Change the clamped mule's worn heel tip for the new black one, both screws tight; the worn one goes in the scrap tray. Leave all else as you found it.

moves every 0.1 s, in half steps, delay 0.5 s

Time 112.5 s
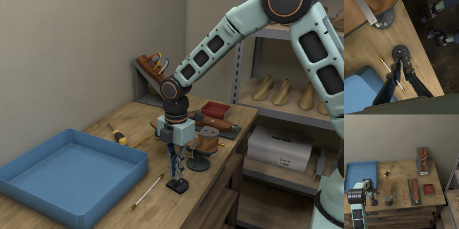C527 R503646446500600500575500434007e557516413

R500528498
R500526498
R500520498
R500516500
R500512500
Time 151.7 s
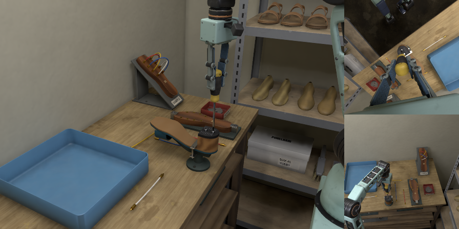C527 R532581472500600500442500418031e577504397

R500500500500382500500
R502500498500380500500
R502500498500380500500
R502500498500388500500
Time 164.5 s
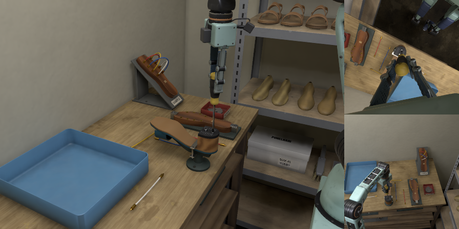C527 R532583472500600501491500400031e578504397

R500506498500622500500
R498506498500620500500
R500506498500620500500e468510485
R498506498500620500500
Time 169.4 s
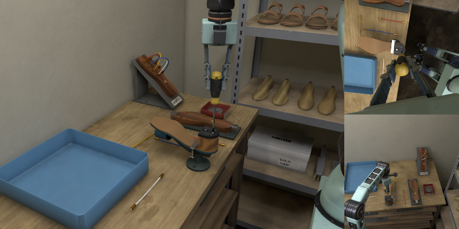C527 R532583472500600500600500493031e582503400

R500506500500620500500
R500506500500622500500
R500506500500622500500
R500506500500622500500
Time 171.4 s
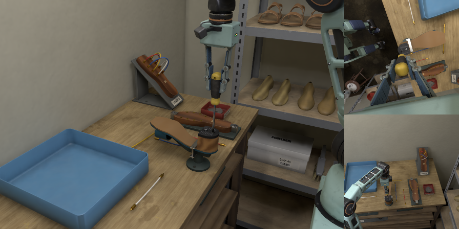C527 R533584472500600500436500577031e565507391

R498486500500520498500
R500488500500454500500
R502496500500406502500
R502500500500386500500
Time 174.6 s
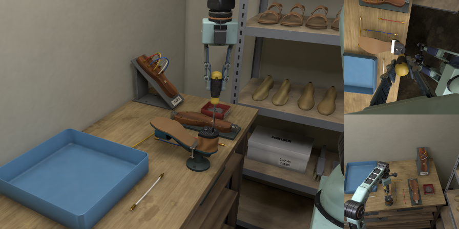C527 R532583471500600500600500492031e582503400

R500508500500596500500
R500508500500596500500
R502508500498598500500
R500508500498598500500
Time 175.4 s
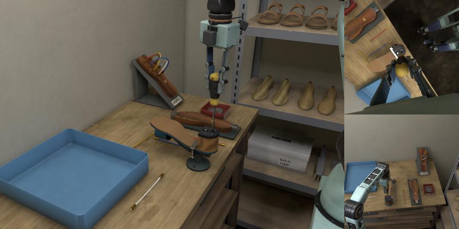C527 R532584472500600501548501412031e580503399

R500508498498554500500e490502498
R500508498500544500500e494502498
R498508498498540500500e492502500
R498508500498540500500
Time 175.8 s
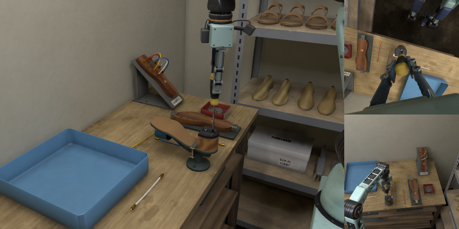C527 R532584472499600501479500402031e578504397

R500508498498540500500
R500508498500540500500
R500508498498540500500
R498508500498542500500
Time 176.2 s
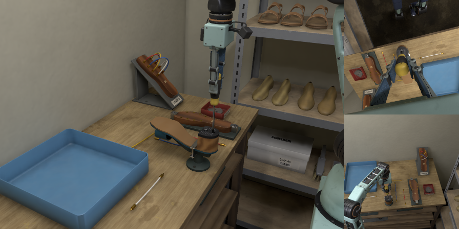C527 R532584472500600501446500416031e577504396

R498508500498542500500
R500508498500540500500
R500508498500540500500
R500508498498542500500
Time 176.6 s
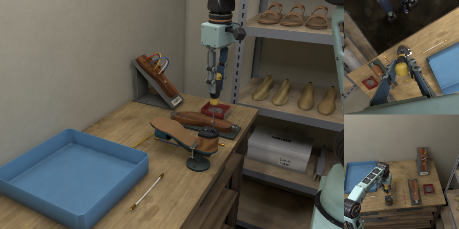C527 R532584472500600501424500435031e576504396

R500508500498540500500
R500508500498526500500
hold
hold
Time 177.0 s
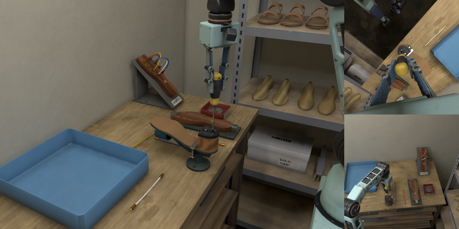C527 R532584472500600501410500456031e575504395

R500508498498526500500
R500508498500544500500
R498508498500534500500
hold
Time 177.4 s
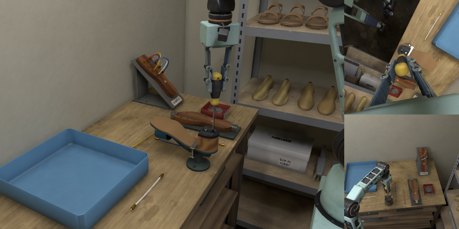C527 R532584472500600501403500476031e574505395

hold
R500506500498490502500
R500500500498476502500
R500490500498480500500
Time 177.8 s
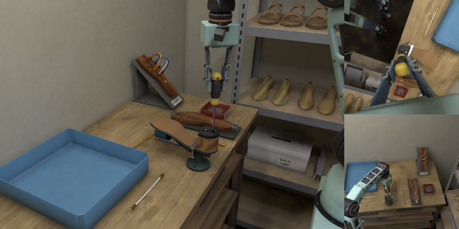C527 R532584472500600501400500493031e573505394

R498480500498492500500
R500480500
R500490500500492500500
R498496500500456500500e500500500
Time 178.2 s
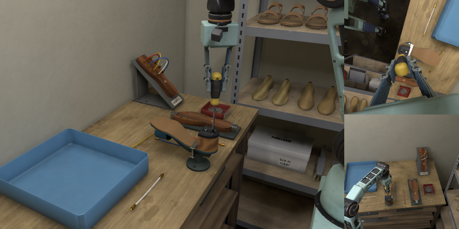C527 R532584472500600501401500489031e574505395

R496498502500418500500
R494500504500402500500
R492500506500396500500
R490500506500396500500
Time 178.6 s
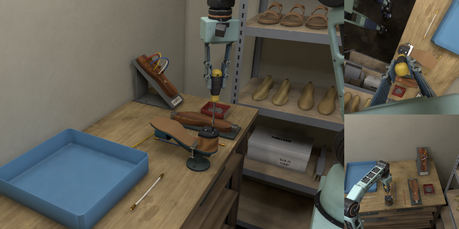C527 R532581472500600500402500482031e574505395

R488500506500396500500
R488500506500396500500
R488500506500396500500
R490500506500396500500
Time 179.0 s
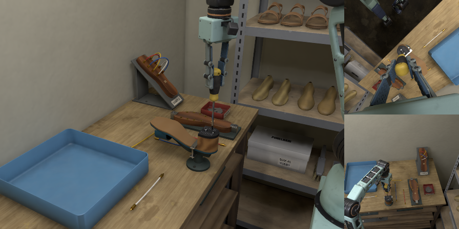C527 R531580472500600500437500423031e575505397

R490500506500396500500e494502508
R494500504500396500500e496502506
R496500500500396500500
R500502500500396500500
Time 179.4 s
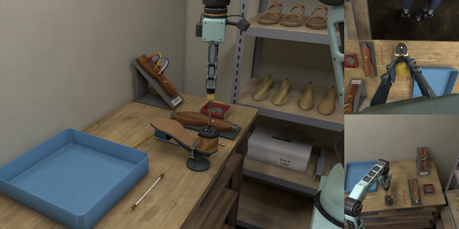C527 R529580474500600500500500400031e575505400

R500502500498404500500
R500502500498440500500
R500500500500478500500
R500500500
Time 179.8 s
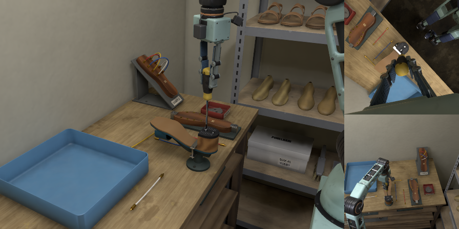C527 R527581474500600500577500436031e575505401

hold
hold
R500502500
R500504500
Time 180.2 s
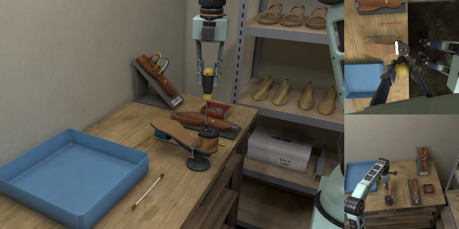C527 R527581474500600500597500477031e576505402

R498508500
R498512500500508500500
R500508500500550500500
R500508500500594500500
R500508500500616500500
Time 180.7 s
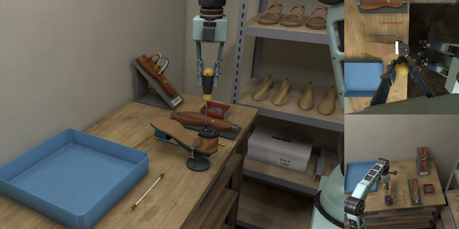C527 R527581474500600500597500478031e576505402

R500508500500620500500e482504492
R500508500500620500500
R498506500500620500500
R498506500500622500500
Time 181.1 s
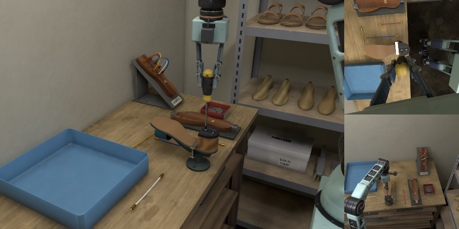C527 R527582475500600500583500445031e575505402

R500506500498622500500
R500506500500622500500e476506489
R500506500500620500500
R500506498500622500500
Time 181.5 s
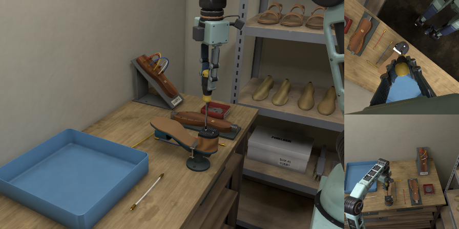C527 R527582475500600500521501402031e573506400

R500506500500620500500
R500506498500620500500e466514485
R498506498500622500500
R498506498500622500500
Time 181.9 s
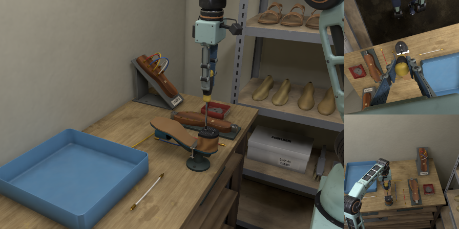C527 R527582475500600500436500423031e569507398

R498506498500620500500
R498506498500620500500e452524483
R498506498500620500500
R498506498500622500500
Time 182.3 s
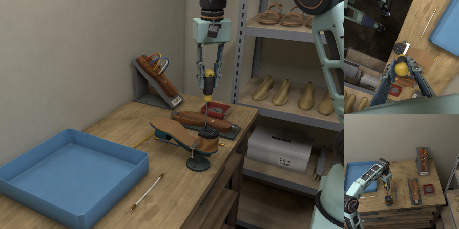C527 R527582475499600500400499502031e563509395

R498506498500622500500
R498506498500622500500e442540487
R498506498500614498500
R496506500500570498500
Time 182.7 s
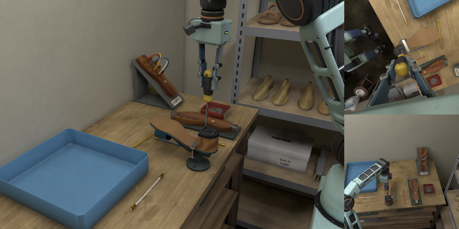C527 R527583475499600500439500579031e554513391

R498506500500524498500
hold
R500504500500502500500
hold
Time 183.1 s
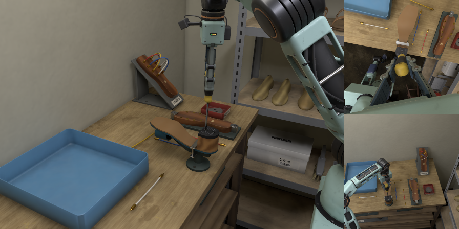C527 R527583475499600500524500597031e544521389

hold
R500496500
R500490500500492500500
R500490500500450500500
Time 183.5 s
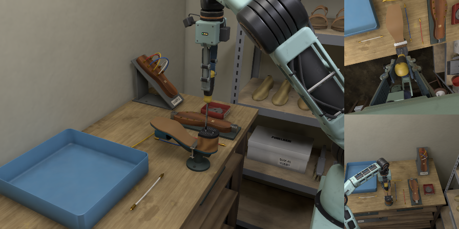C527 R527583475500600500544500590031e542522389

R502496500498404500500
R502498502498384500500
R500500502500382502500e546468511
R498500500500380502500
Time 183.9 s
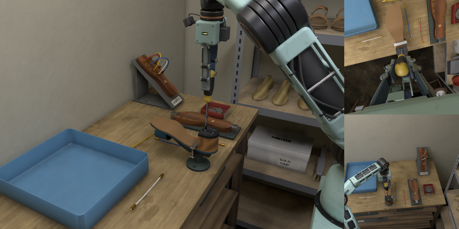C527 R527581475500600500538500593031e543522389

R500500500500380500500
R500500502500380500500
R500500500500380500500
R500500500500382500500e532486513
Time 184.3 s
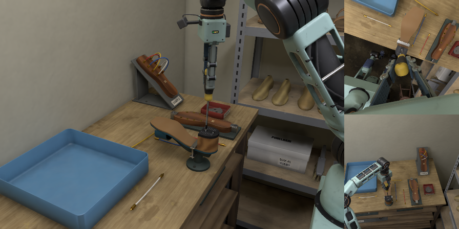C527 R527581475500600500465500594031e552515391

R500500500498382500500
R498500500498380500500
R498500500500380500500
R500500500500382502500
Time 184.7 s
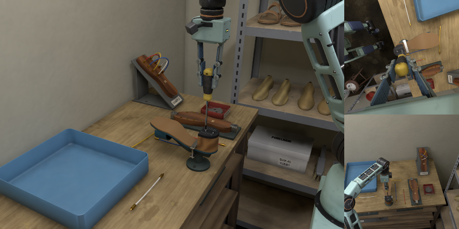C527 R527582475500600500405500531031e562509395

R500500500498380500500e516496510
R500500500498380500500
R498500498500380500500
R500500500500380500500
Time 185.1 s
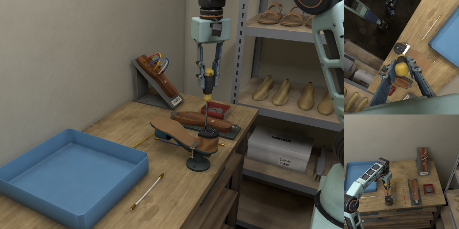C527 R527582475500600500417500445031e568507398

R500500500500382500500
R498500500500380500500
R500500498500380500500e506498504
R500500498498380500500
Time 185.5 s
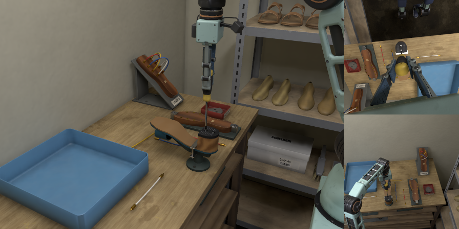C527 R527582475500600500502500400031e572506400

R500500498498390500500
R500500500500432500500
R500500500500476500500
hold
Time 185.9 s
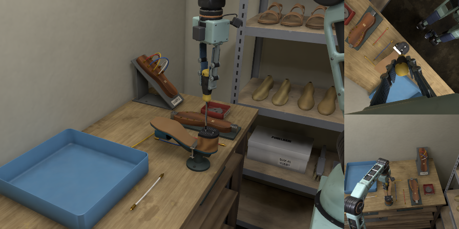C527 R527582475500600500573500431031e575505402

hold
R502500500500500500500
hold
R500506502
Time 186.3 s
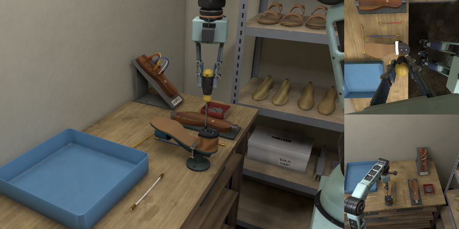C527 R526582474500600500597500477031e576505402

R500510502500508500500
R500510500500550500500
R500510500500594500500
R500508500500616500500
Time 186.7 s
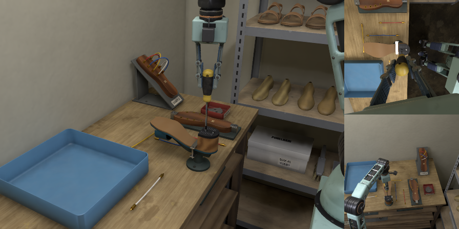C527 R527582475500600500597500478031e576505402

R500508500500620500500e484504490
R500508500500620498500
R498508500500622498500
R500508500500622498500
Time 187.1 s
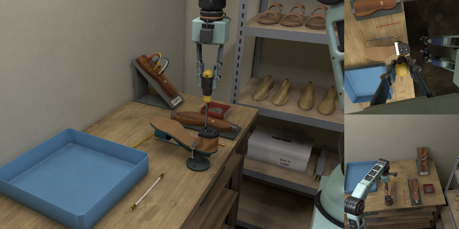C527 R527583475500600500584500445031e575505402

R500508500500620500500
R500508500500620500500
R500508498500622498500e474508485
R500508498500620498500e470508483
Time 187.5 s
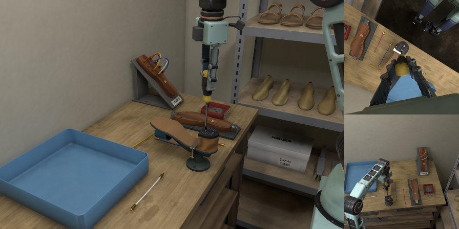C527 R527583475500600500498500400031e572506400

R500508498500622498500e472510485
R500508498500622500500e470512485
R500508498500622500500
R498506498500622498500
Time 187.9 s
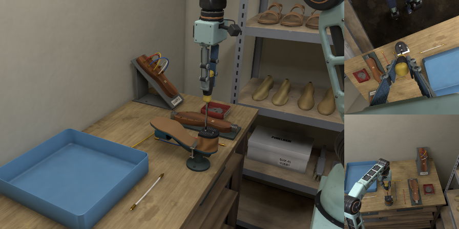C527 R527583475499600500428500431031e569507398

R498506500500620498500
R498506500500620500500e452524483
R500506498500620500500
R498506498500622498500
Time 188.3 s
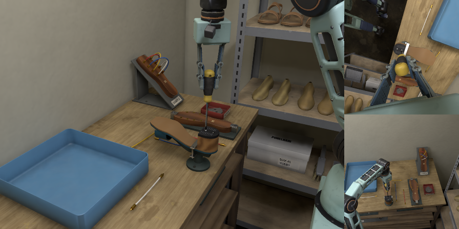C527 R527583475499600500403499525031e563509395

R498506498500622498500
R498504498500622498500
R498502498500612498500e446540489
R498494500500572498500
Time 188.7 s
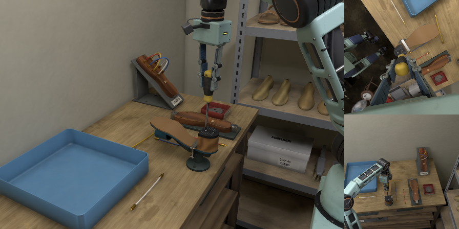C527 R527583475499600500458500591031e555513392

R498488500500518498500
R500488500500454500500
R500496500500406500500
R502500500500386500500
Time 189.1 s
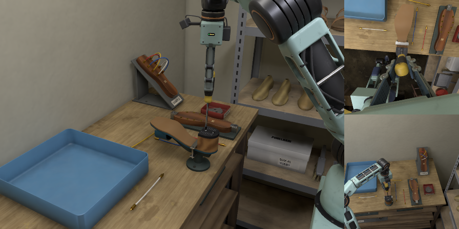C527 R527583475499600500533501594031e545520389

R500500500500380500500e548468511
R500500500500380502500
R500500500498380500500
R500500500498382500500e538480517
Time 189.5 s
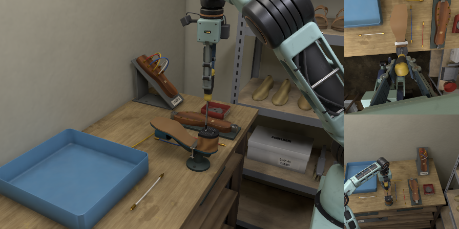C527 R527581475500600500509500600031e547518390

R498500502500380500500
R500500500500380500500
R502498500500382500500
R500500500498382502500e524492513
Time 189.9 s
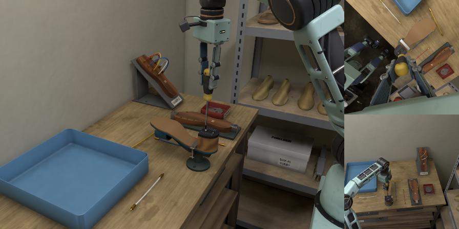C527 R527582475500600500420500561031e558511393

R498500500498380500500
R498500500500380500500
R500500500500380500500
R500500500500382500500
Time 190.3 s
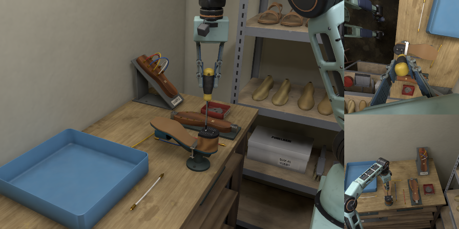C527 R527581475500600500401500487031e566508396

R498500500498380500500
R500500500498380500500
R500500500500380500500
R500500498500382500500e508498502
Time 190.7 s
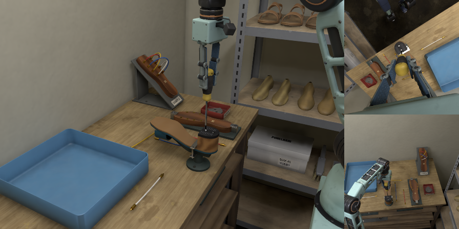C527 R527582475500600500458500409031e570506399

R500500498500380500500
R500502500500380500500
R500500500500390500500
R500500500498430500500
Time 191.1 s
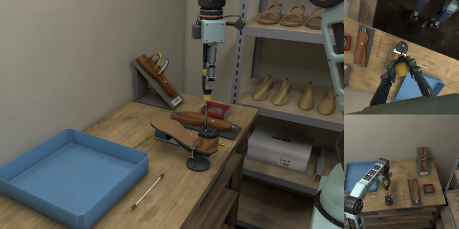C527 R527582475500600500535500406031e574506401

R500500500500474500500
hold
hold
R500506500
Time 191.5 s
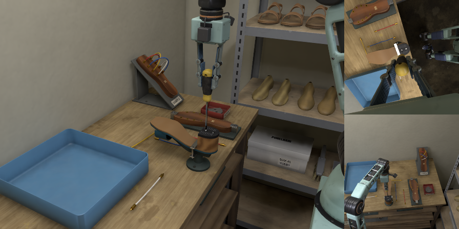C527 R527582475500600500594500467031e576505402

R500512500500508500500
R500508500500550500500
R500506500500594500500
R500506500500616500500
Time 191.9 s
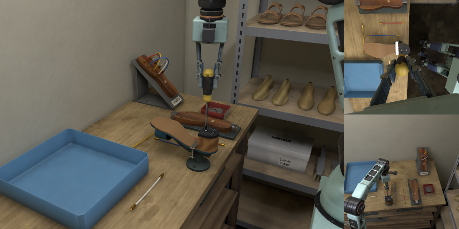C527 R527582475500600500597500478031e576505402

R500506500500620500500e482504490
R500506500500620500500
R498506500500620498500
R498506500500622500500
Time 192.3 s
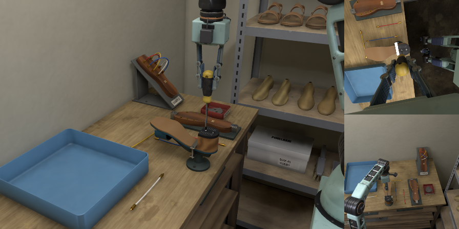C527 R527583475500600500577500436031e576505402

R500506500500622500500
R500506500500622500500e478506488
R500506500500622500500
R500506498500620500500
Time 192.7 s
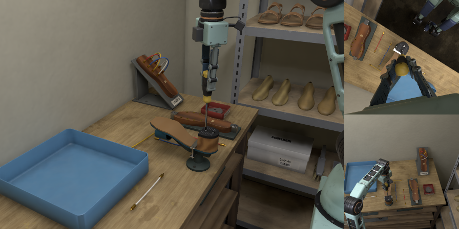C527 R527583475500600500510500400031e572506400

R500506498500620500500
R500506498500622500500e468512485
R498506500500622498500
R498506498500622498500
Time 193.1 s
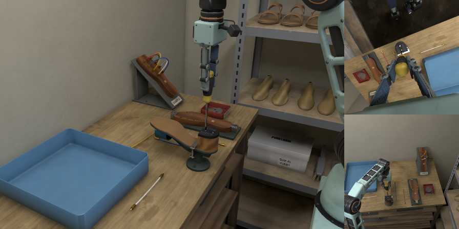C527 R527583475500600500421500439031e569507398

R498506498500622500500
R500506498500622500500e454522481
R498506498500622500500
R498506498500622498500
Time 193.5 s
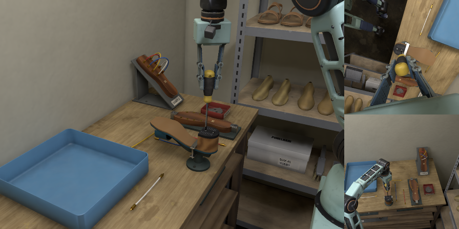C527 R527583475500600500401500513031e563509395

R498504498500620498500
R498504500500620498500e444540489
R498500500500614498500
R498492498500574498500
